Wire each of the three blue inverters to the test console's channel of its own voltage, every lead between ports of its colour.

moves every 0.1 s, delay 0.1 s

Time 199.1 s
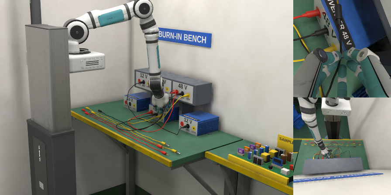C515 R529672812521577561582520447015t500485647i515495646m509513647r491513647l484495647e495524768

R499499498t500503498i496501498m497496498r503496498l505502497
Rt500501500i499500500m499499500r500498500l503501499
R499500499t500502499i498501499m498498499r501496498l504502498
R499500499t500504498i495502497m497495497r503494497l507503496
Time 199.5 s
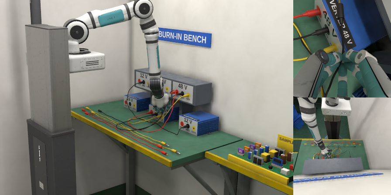C515 R529672812521577561582520447009t500488646i512496646m507510646r493511647l488495647e495524768

Rt500505498i494502497m496494496r504493496l508504496
R499500499t500504498
Rt500504498i493502497m496495497l508503496
R498499498i493502496r504493496l508503495
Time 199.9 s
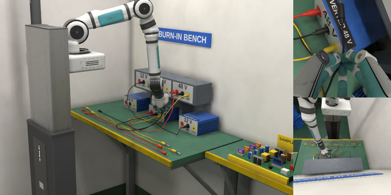C515 R529672812521577561582520447007t500489646i512496646m507508646r494510646l489496647e495524768

R498498498t500504498
R498495498t500503498i495502497m497496497r503494497l507503496
R497492498t500502499i497502499m498498499r502496498l505502498
hold
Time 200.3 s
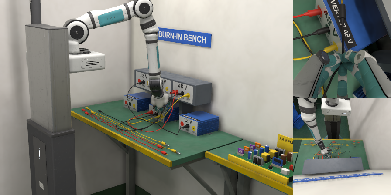C515 R528671811521577561582520447006t500490646i510496645m506508646r494510646l489496647e495523767

hold
Rt500500501i499500500m500501500r500498500l500501499
hold
hold
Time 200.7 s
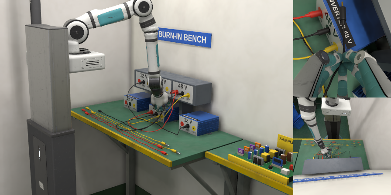C515 R528670811521577561582520447008t500489647i511496647m507509646r494511647l489496647e495522767

Rl502502499
Rt500501499m499499500r501497499l503503499
Rr501496498
R499495499l504503498
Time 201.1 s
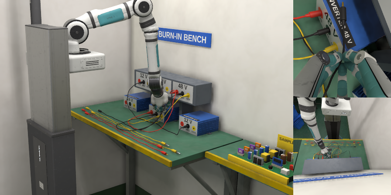C515 R528670811521577561582520447009t500488647i512496647m507510647r493511648l487495648e495522767

R498489498
R497487498r501495498
R497487498
R498491499l504503497
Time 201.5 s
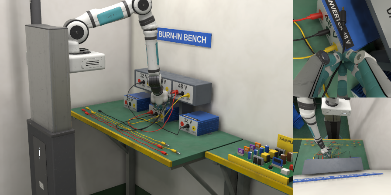C515 R528666811521577561582520447009t500488647i512496647m507510647r493511647l488496648e494519767

Rl505504497
Rr501494497
Rl505504497
hold
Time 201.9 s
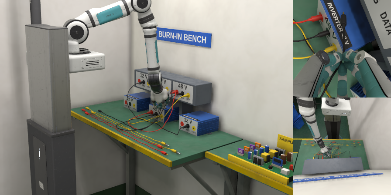C515 R527664810521577561582520447008t500488647i512496647m507509647r493510647l488496647e493517766

Rr501494497
Rl505505497
hold
Rr501493497l506505497
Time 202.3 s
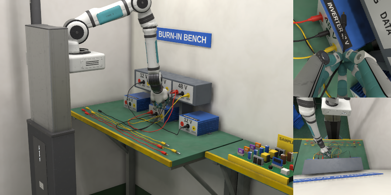C515 R527664810521577561582520447008t500488647i512496647m507509647r493510647l489496647e493517766

Rl506505497
Rl506505496
hold
R498497499
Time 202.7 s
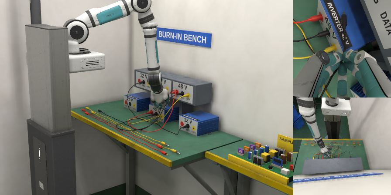C515 R527664810521577561582520447008t500488647i512496647m507509647r494510647l489496647e493517766

R492490498500503500500
R485483496500507500500r501493497
R477478493500512500500r501493496
R473478490501516500500
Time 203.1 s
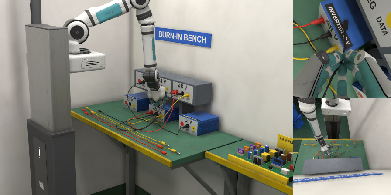C515 R523659809525577559578520441008t500488647i512496647m507509647r494510647l489496647e491512767

R474482489501518500500r501492496l506506496
R477487489500518500500l506506496
R480491488500518500500
R482493487500518500500
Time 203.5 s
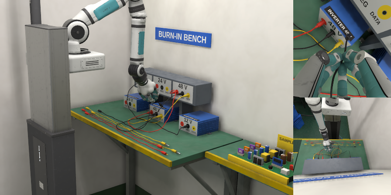C515 R512652804540577550559520422008t500488647i512496647m507509647r494510647l489496647e484503770

R484494485500519500500
R486496484500519500500l506506495
R488497484499519499500
R490497483499518499500
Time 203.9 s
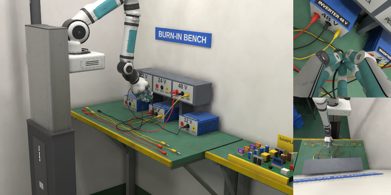C515 R506650798553577537535520409008t500488647i512496647m507509647r494509647l489496647e480501776

R493497481500518500500
R495498479500519500500
R498498478500519500500
R500499477500519500500
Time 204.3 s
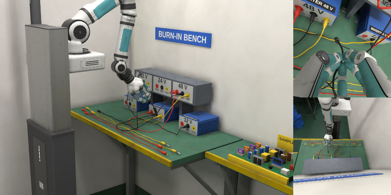C515 R504649789561577521508520402007t500488647i512496647m507509647r494509646l489496646e477500782

R503499475500519500500r501492497
R505500474500518500500
R507500472500518500500
R510501471499519500500l507507496
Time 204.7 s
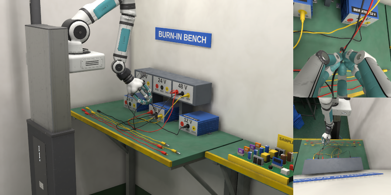C515 R506649778564577503480520404007t500488647i512496647m507509647r494509647l489496646e476500782

R513502470499519500500r500492497
R515503469500518500500
R518504467500518499500
R521506466500519500500
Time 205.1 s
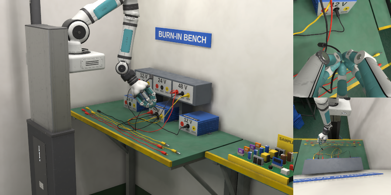C515 R512651764562577485454520413007t500488647i512496647m507509647r493509647l489496647e479501777

R524509466500518500500
R527510467499517500500l507508495
R528512469499516500500r500492496
R528516472500515500500
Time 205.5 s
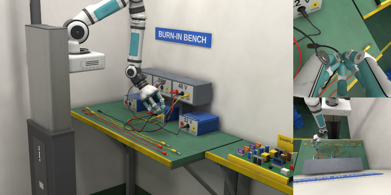C515 R523655749556577468433520429007t500488647i512496647m507509647r494509647l489496647e486505769

R527520475500513500500
R526525479500512500500l508508495
R521532486500511499500
R514537494500509499500
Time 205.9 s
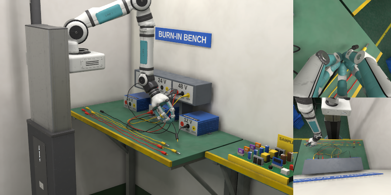C515 R535666738548577458420520444008t500488647i512496647m507510647r494509647l489497647e493514762

R505538503500506500500
R497536509500503500500
R493528510
R493519508t500498500i501500500m500501500r499493496l505506495
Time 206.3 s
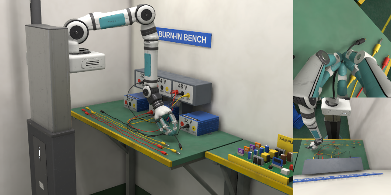C515 R537682740545577454415520451008t500488647i512496647m507510647r494509647l490497647e498531765

R496509505t500495500i504499500m502504500r496497496l501505495
R499501501t500492500i507498499m504507499r493501496l496504495
R500496500t500492500i507498499m504506499r492503497l494503496
R499495500t500495500r492503499l493501498
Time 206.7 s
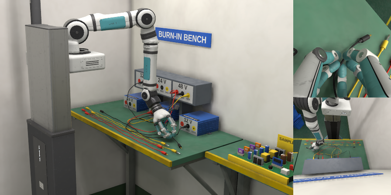C515 R536686741545577454415520450017t500482647i516495646m510514646r491511644l487498644e499536768

R499493500r494503500l495500499
R499490499r495503502l496499501
R500487499r497503502l498499501
R501484499r498502502l499498502
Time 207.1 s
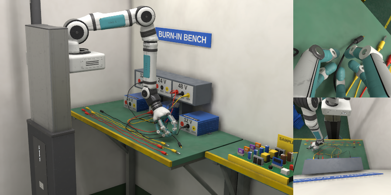C515 R535682741545577454416520450026t500479647i520494646m512517646r485515644l479497643e498534768

R503481498500499500500r500502502l500497502
R506479497500498500500r503501502l501497503
R507483496500498500500r504500501
R506489496500498500500l501499501
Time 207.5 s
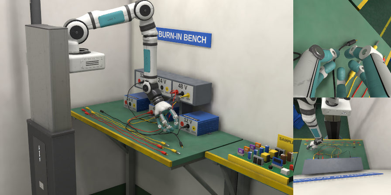C515 R538674741546577455417520449027t500479647i520494646m512517646r485518647l479494646e497526766

R504495497l501500500
R501498499
hold
hold
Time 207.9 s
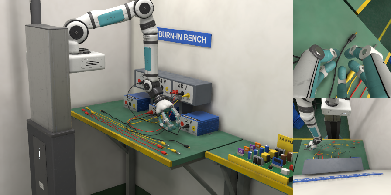C515 R539672740546577456417520448026t500479647i520494646m512517646r487517646l480494647e496524764

hold
R504501493500502500500
R509502485500505500500
R514505478500507500500
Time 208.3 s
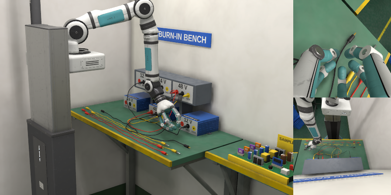C515 R541673738545577455416520450026t500479647i520494646m512517646r487517646l480494647e496524764

R517508474500508500500
R519513471500509500500
R518519472500509500500
R513523480500507499500
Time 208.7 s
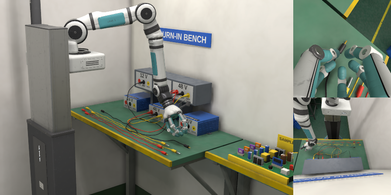C515 R548678726539577449410520461026t500479647i520494646m512517646r487517646l480494647e499529756

R508523488500504499500
R504518493
R500512497t500502500i499500500m499499500r501499500l502501500
R499506500t500505500i496501500m497496500r503496500l505502500
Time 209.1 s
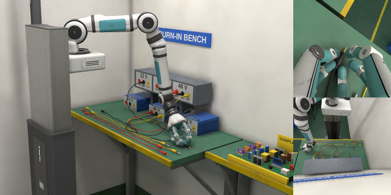C515 R552687721536577447408520466026t500479647i520494646m512517646r487517646l480494647e502540752

R498503502500500500500t500505500i493502500r505494500
Rt500505500i496501500m497496500r502497501l504502500
R499502501t500505500i496502500m497496500r497501500l498501500
R498502501t500505500i496502500m497496500r496502500
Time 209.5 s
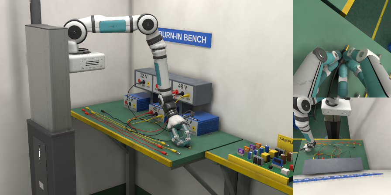C515 R552689722536577447408520466015t500485647i515495646m509513647r493513646l486493646e502542752

Rt500502498i497501498m498497498r500495498l502503498
R498498501t500503497i494502496m497495496r503492498l506504498
R498494501t500503497m497496496r503492498l506504498
R499488500t500500499i499500499m499500499r501496499l503503499
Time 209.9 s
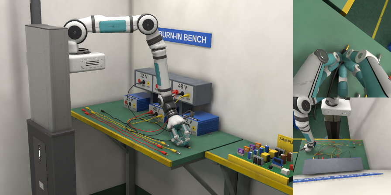C515 R551689722536577447408520466009t500488645i511496645m507509645r494512646l488494645e502542753

R499484500t500502499i497501498m498498498r502494497l504504497
R499483500t500503499i496502498m497497498r503493497l506504497
R500484500r503493496
R499490499
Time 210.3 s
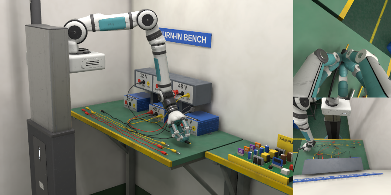C515 R551682722537577447408520466008t500488645i511496644m507509645r494512646l488494645e501537753

Rt500503498i496502498r503493496
R498499500m497497498
hold
R499499500
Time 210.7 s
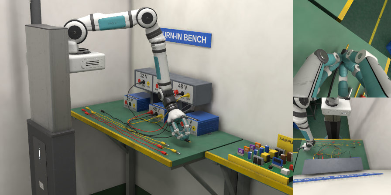C515 R551681722536577447408520466008t500488645i511496645m507509645r494512646l489494646e501535753

hold
R497495502500499500500
R494487507500497500500
R490478513500494500500
R486471518500491500500
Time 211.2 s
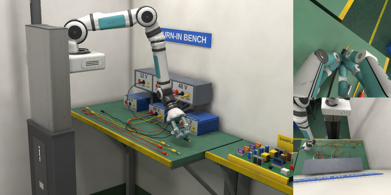C515 R550678724537577448409520464008t500488645i511496645m507509645r494512646l489494646e500532753

R483467522500490500500
R481467524500489500500
R481469525500488500500
R481470526500487500500
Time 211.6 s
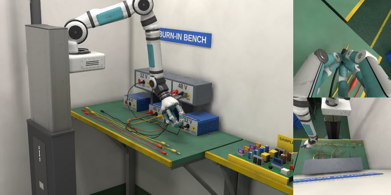C515 R544665733545577454416520450008t500488645i511496645m507509645r494512646l489494646e495517758

R480471527499486500500
R480473528499486499500
R480475529500486500500
R479476529500485500500
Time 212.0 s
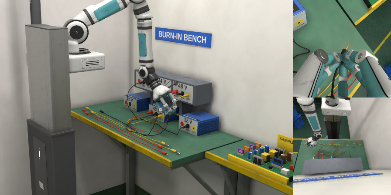C515 R535652746554576464428520434008t500488645i511496645m507509645r494512646l489494646e487504764

R479478530500484500500
R480480530500484500500
R481482530500484500500
R481484531501484500500
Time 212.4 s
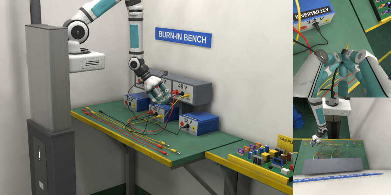C515 R527643760561576478446520418008t500488645i511496645m507509645r494512646l489494646e477494769

R481485531501484500500
R482487530500484500500
R483489530500484500500
R484490531501484500500
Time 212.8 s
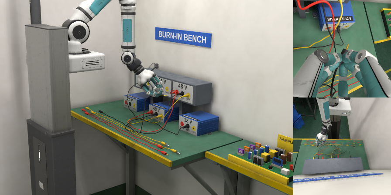C515 R519636775565576493467520407008t500488645i511496645m507509645r494512646l489494646e468487773

R485491531501484500500
R486493531500484500500
R487495531500484500500
R489496533501484500500
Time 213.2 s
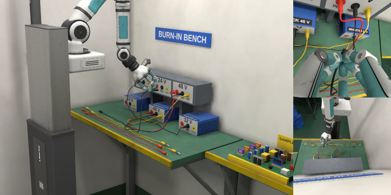C515 R512633789565576509491520402008t500488645i511496645m507509645r494512646l489494646e462484777

R491498534501484500500
R494501535501484500500
R498504537500484500500
R503507538500485500500
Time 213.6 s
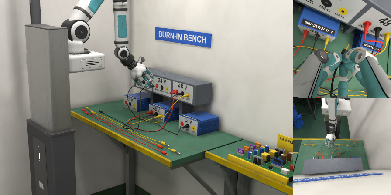C515 R508632806561575525515520403008t500488645i511496645m507509645r494512646l489494646e459484781

R509511537501487500500
R515514533501491500500
R518514526500494500500
R517511518
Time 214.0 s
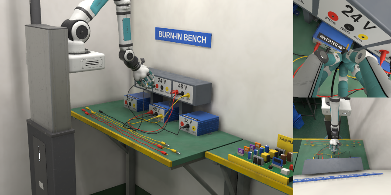C515 R512637823555575536533520408008t500488645i511496645m507509645r494512646l489494646e462490787

R512507509501499500500
R505502503
hold
hold
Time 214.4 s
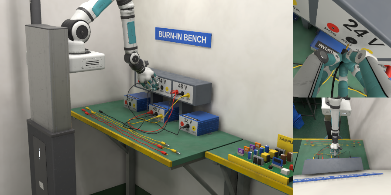C515 R517641829554575537536520409008t500488645i511496645m507509645r494512646l489494646e466495789

hold
R502498499500500501500
R504498500499501502500
R505498501
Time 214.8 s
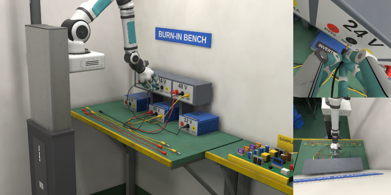C515 R517641829554576538535520409008t500488645i511496645m507509645r494512646l489494646e465494789

R505498502
R505499503
R506499503
R507499503
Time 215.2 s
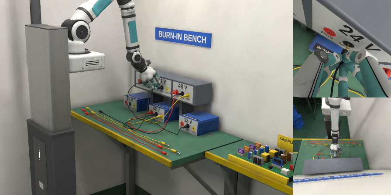C515 R520640830553577536534520408008t500488645i511496645m507509645r494512646l489494646e466494789

R507498504t500503499
R506497504
R506496504
R507496504
